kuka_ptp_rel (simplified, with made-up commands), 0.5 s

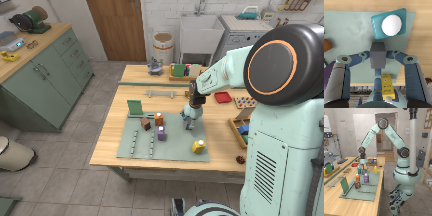R joints -10 25 111 -3 36 131, 441 77 74, 0 -1 -100, -49 -87 0, 40, tips 0 -28 146, 24 14 146, -24 14 146. Torso joints 288. Base. Camera 47 214 683, 62 3 -78, 5 -100 0

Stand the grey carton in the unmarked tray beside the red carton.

PTP_REL {A1 0.80, A2 -2.28, A3 -0.27, A4 0.32, A5 2.53, A6 -2.61}
GRIP(23.3)
SET_thumb({thumb_x 0.0, thumb_y 1.9, thumb_z -0.9})
SET_index({index_x -2.4, index_y -1.6, index_z -1.3})
SET_middle({middle_x 2.5, middle_y -1.4, middle_z -1.3})
